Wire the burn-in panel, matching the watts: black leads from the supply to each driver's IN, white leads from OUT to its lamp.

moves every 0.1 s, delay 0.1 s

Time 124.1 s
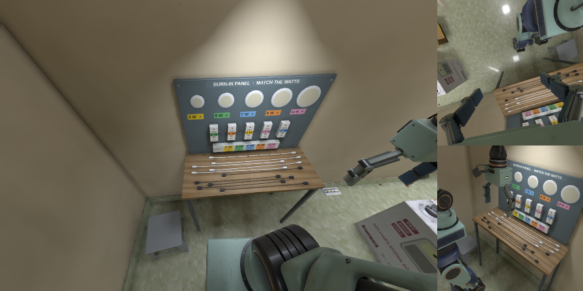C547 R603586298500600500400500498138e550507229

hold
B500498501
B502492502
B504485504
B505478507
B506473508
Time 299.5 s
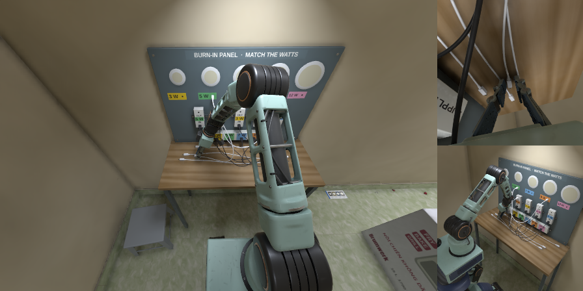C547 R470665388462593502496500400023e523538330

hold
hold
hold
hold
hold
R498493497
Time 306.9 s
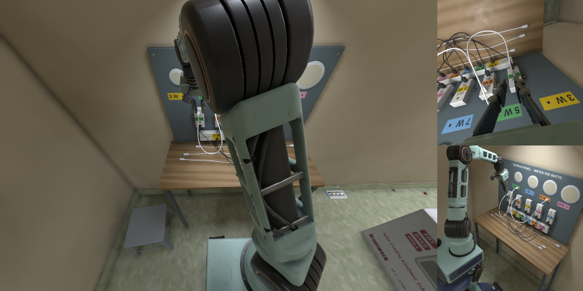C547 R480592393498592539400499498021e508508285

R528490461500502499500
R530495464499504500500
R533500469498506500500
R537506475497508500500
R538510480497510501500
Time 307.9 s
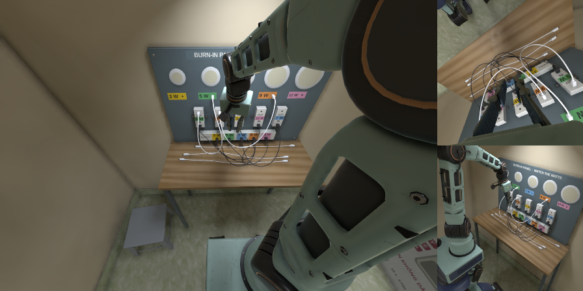C547 R519599369506595530405497530021e530501267

R546522492495517501500
R545521492496516501500
R545522492496516501500
R545522493496516501500
R544523495496516501500
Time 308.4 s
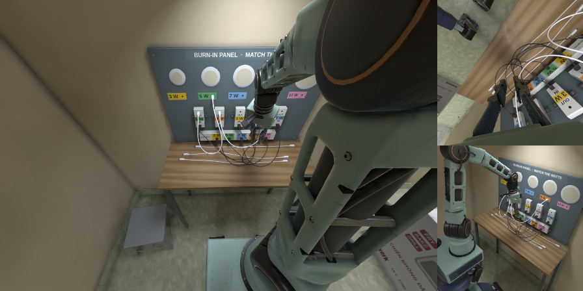C547 R544611365511598519419497558021e528502273

R542523497497516500500e488507528
R540523499499516499500e488509530
R540524501500517498500e490512532
R538524503500517497500e493514533
R536525506501516496500
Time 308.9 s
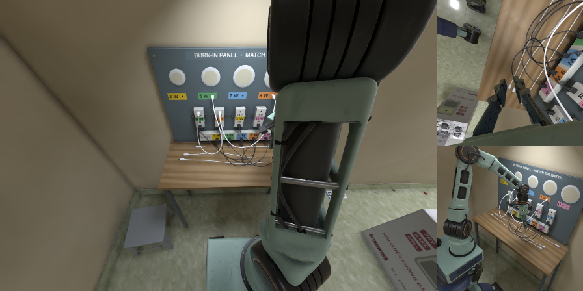C547 R567625364516598511441500581021e523507289

R534526509502516495500
R533526510502517494500
R532527511502517493500
R531526512503515493500
R531526512503515494500
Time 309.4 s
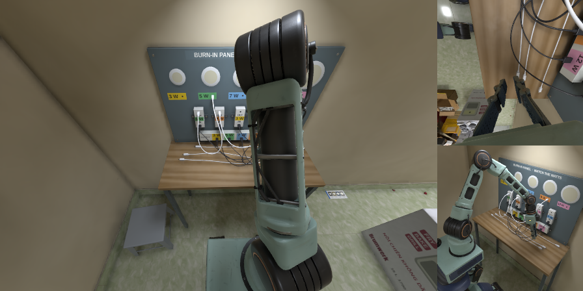C547 R586639369529596507470502595021e519518309

R525525515503514495500
R518525519502511495500
R511522520502508497500
R504516517501504499500
R500509512
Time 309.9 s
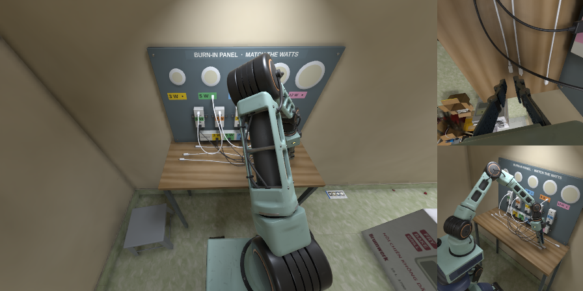C547 R597653378537593503491500600021e519534327

R498504505
hold
hold
hold
R499505499500502500500
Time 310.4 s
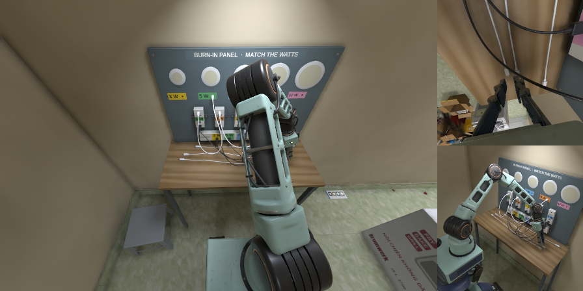C547 R596654380537593503491500600021e519537329

R497511498500504500500
R495516498500504500500
R495518498500504500500
R497517498
R499514499
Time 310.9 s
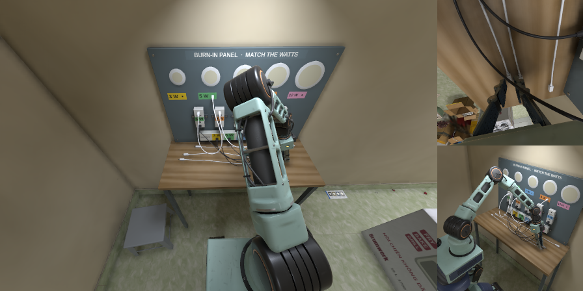C547 R594662379537593501497500600021e517542332

R500507499
R500502500
hold
R500500500500500500479
hold
hold
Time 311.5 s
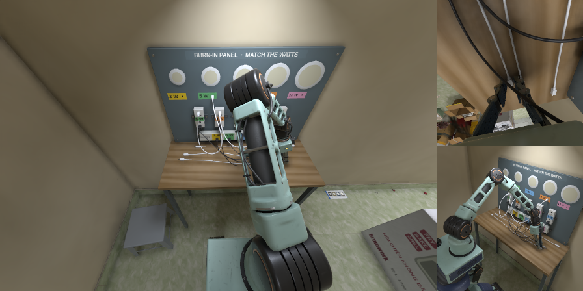C547 R594664379537593501497500600019e517544333

hold
hold
hold
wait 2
R502493498
R503486495
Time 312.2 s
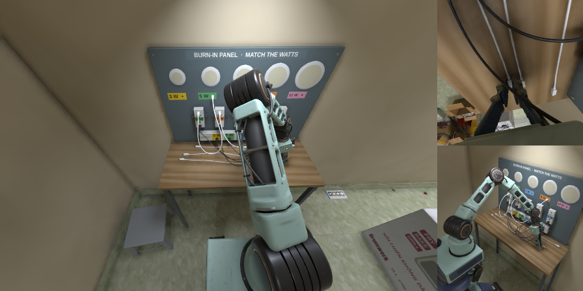C547 R594664379537593501497500600011e517544333

R501481489500497500500
R498479482500492500500
R494481477500488501500
R491484473499484501500
R489486472499483501500
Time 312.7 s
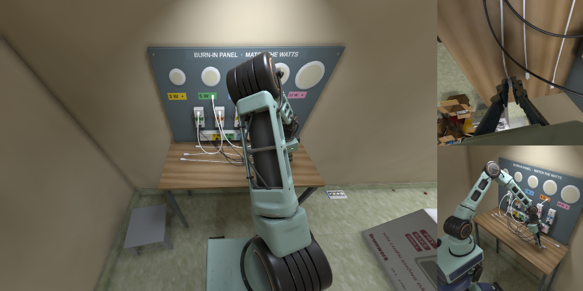C547 R593655371536593505486500599011e518531324

R487485473499483501500
R486485476499483501500
R482484478499482501500
R479483482499482501500
R476481486499482501500
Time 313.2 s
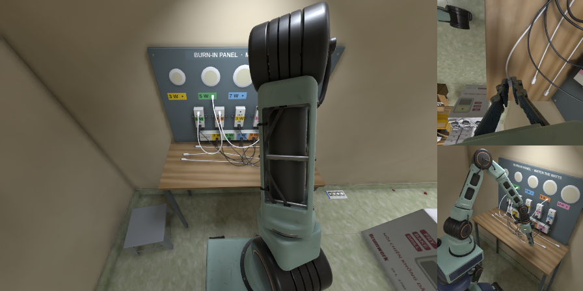C547 R586646357531594516454500589011e524514305

R472480491499483501500
R469479495500483500500
R466479499500483500500
R465478501499483501500
R464477501499482501500
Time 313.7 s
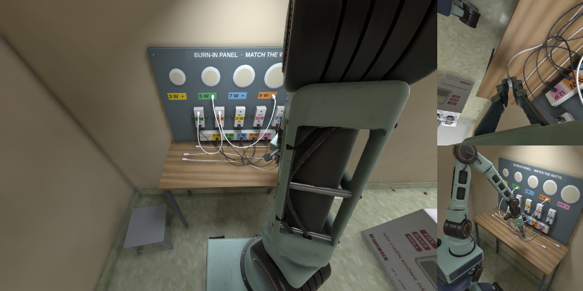C547 R570635353524594526427500568011e525504283

R464477501500482500500
R466478502500483500500
R466478505500483501500
R468479509500484501500
R470479514500485500500
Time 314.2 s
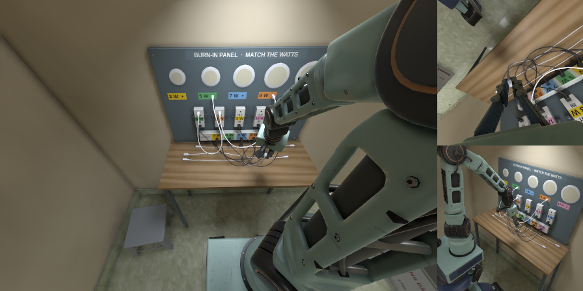C547 R548622355513594532407500537011e536501263

R473481521499486500500
R476482528499487501500
R480485535500488501500
R483485541501489500500
R486487543501491500500
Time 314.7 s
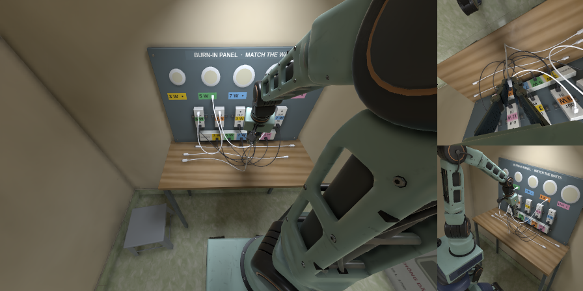C547 R536612367505594533401500515011e530501269

R488487545501491500500
R490488545502492501500e478511532
R492490542503495501500
R495492538503497500500
R497494533503497500500
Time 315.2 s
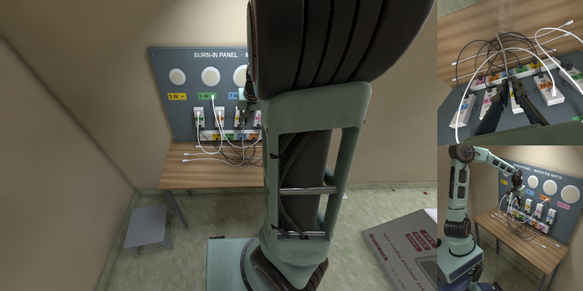C547 R529605394499594535400500499011e516508290

R498497524
R499499515
R499500508
hold
hold
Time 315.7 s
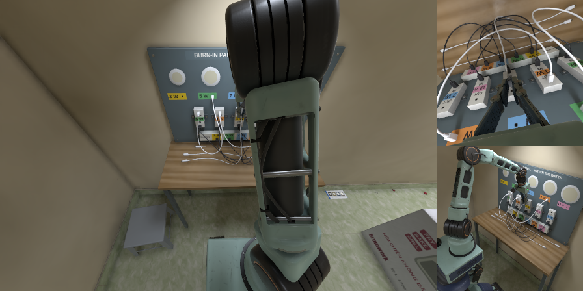C547 R528604403499593537400500497011e514511295

hold
R502500502
R503500505
R502500508
R501500509
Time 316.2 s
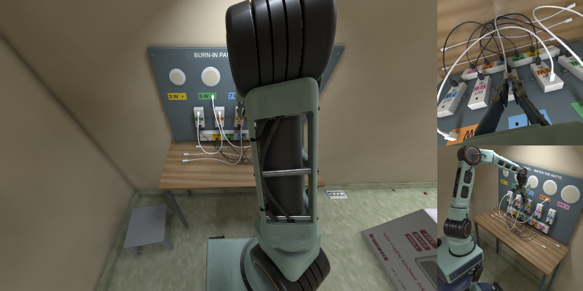C547 R529604404499593537400500497011e514511296

R500501509
R500500509
hold
R500500506
hold
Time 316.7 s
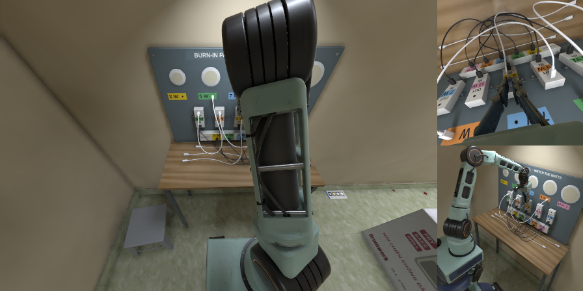C547 R529604408498593536400499497011e514513300

hold
R500500508
R500500511
R500500514
R500500515
R500500512
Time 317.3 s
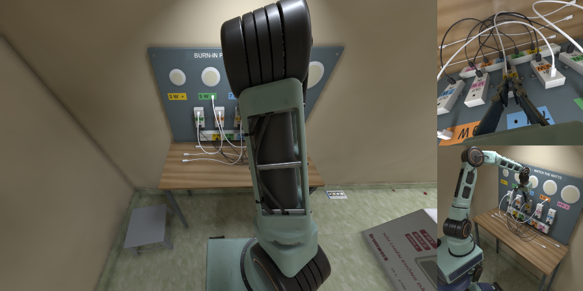C547 R529604409498594535400499497011e513515303

hold
hold
R500500511
R500500505
R500500500
R500500499
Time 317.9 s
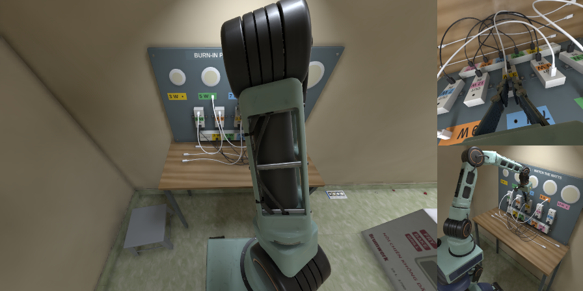C547 R529604409499593536400499497011e513514302

hold
hold
R500500500500500500510
hold
hold
hold
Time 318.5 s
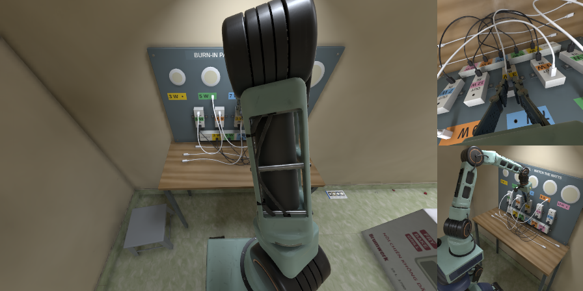C547 R529604409499593537400500497020e514513300

R501495498
R501487495
R498482488500498500500
R493481479500495500500
R487486470499491499500
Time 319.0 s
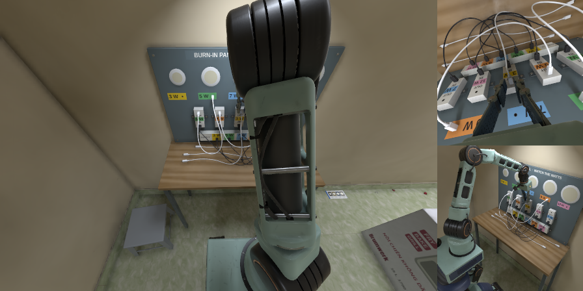C547 R529599406498593537400500496021e515511296

R482496463498486499500
R478504459498484500500
R478506458498483500500
R476508459498483500500
R475510463498484499500
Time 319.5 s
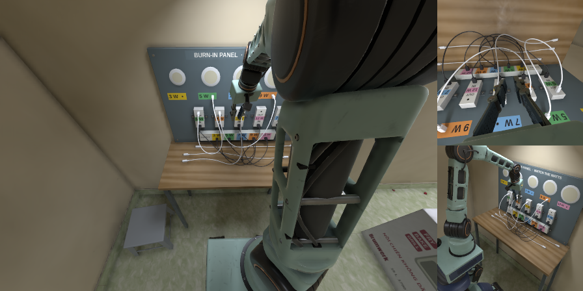C547 R519597386490594534404500471021e523504279

R473513467498484499500
R471517470498485500500
R470520474498486500500
R468523477498487500500
R466526481499488500500
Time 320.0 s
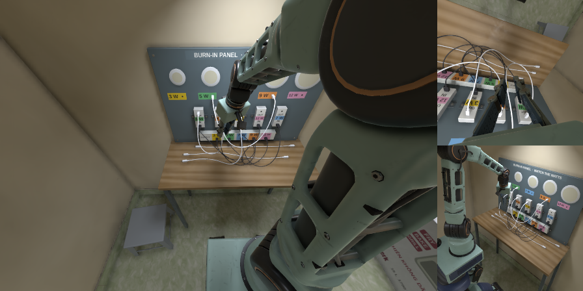C547 R504606368482594527417500444021e528501270

R464529484499488500500
R464530488500488500500
R465529492500488501500
R466529495500488501500e475508519
R467528500500487501500
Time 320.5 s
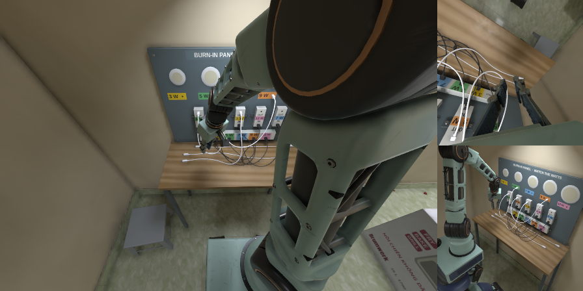C547 R484621360477595522432500426021e520503276

R468527505500485501500
R471525510500485502500
R472524515501484502500
R473523518501484502500
R474522521501483502500
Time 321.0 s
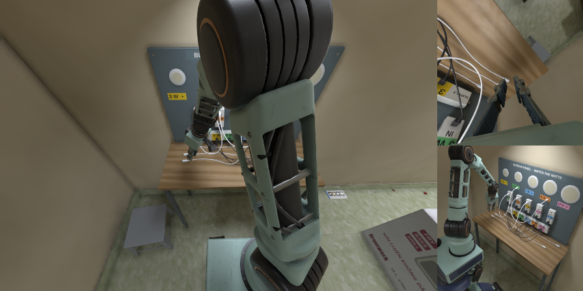C547 R467636363470594514455499410021e507511291

R475521523501483503500
R475522524501483503500
R476523525501484502500
R480520521501487502500
R487516516501491502500
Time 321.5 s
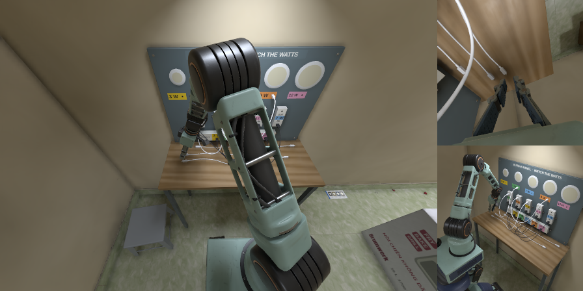C547 R453649376464593504487499401021e501526311

R494510510501496501500
hold
R499500501501500500500
hold
hold
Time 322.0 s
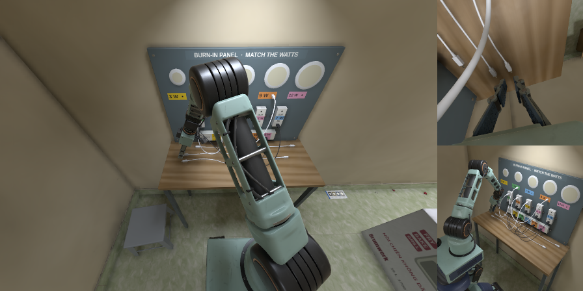C547 R449654381463593502495500400021e499532317

R504505499500499500500e499502501
R508511498500497500503e501504504
R510517497500496500500
R511519498500496500500
R507518499
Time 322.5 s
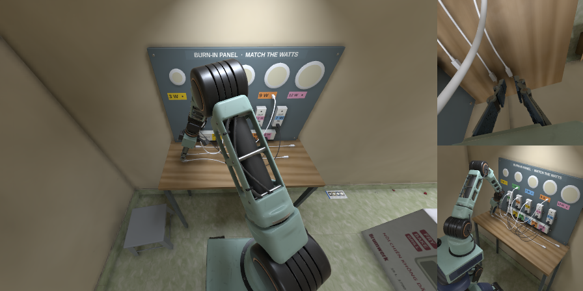C547 R452658380463593500499500400024e500534319

R503515500
R500509499
hold
hold
R500500501500500500476
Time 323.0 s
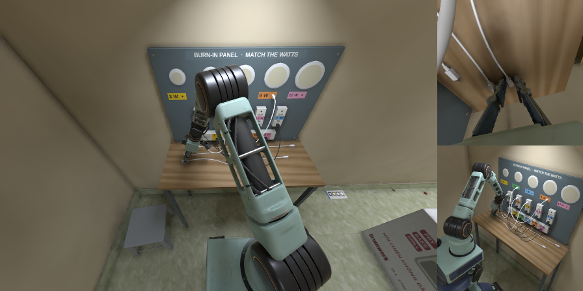C547 R453665379463593500501500400024e501537322

hold
hold
hold
hold
hold
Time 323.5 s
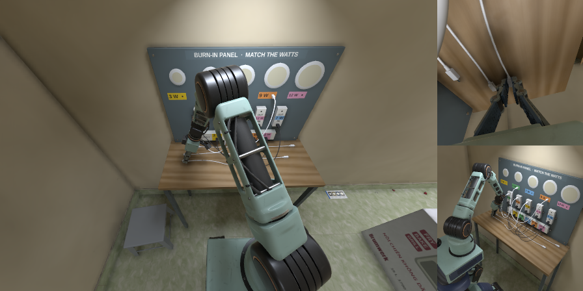C547 R453665380463593500501500400011e501537322

hold
hold
hold
R499492499
R498485498
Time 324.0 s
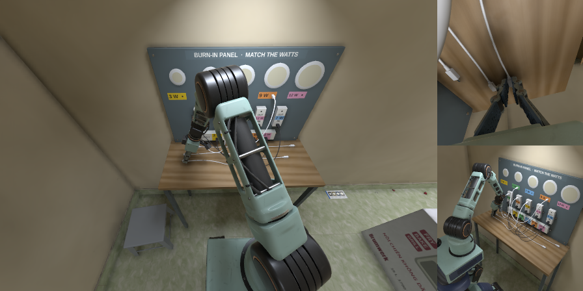C547 R453664379463593500501500400011e501537322

R499480492500504499500
R501478484499508497500
R503480476499512495500
R505483471498515494500
R506484470498516494500
